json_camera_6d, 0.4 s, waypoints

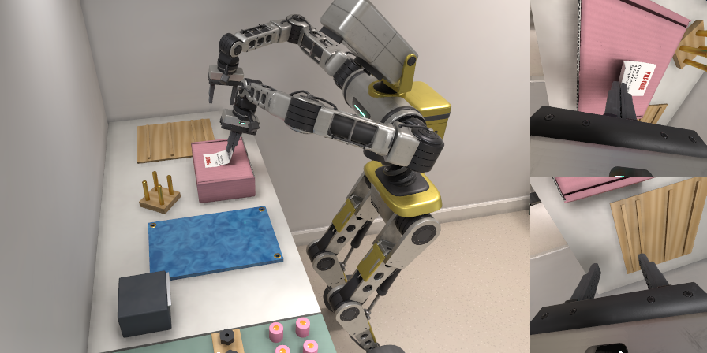R -151 -265 1641, -21 73 66, -96 -3 -27, 63. L -110 -91 1510, -33 80 50, -92 -16 -35, 0. Base. Camera 934, 0 -81 -59
{"right": {"position": [-0.151, -0.265, 1.641], "rotation": [0.179, 0.687, -0.704, -0.962, -0.028, -0.272], "gripper": 0.063}, "left": {"position": [-0.110, -0.091, 1.510], "rotation": [0.199, 0.579, -0.791, -0.922, -0.162, -0.351], "gripper": 0.000}, "base": [0.000, 0.000, 0.000]}

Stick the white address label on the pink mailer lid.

{"right": {"position": [-0.151, -0.265, 1.641], "rotation": [0.179, 0.687, -0.704, -0.962, -0.028, -0.272], "gripper": 0.063}, "left": {"position": [-0.110, -0.091, 1.510], "rotation": [0.199, 0.579, -0.791, -0.922, -0.164, -0.352], "gripper": 0.015}, "base": [0.000, 0.000, 0.000]}
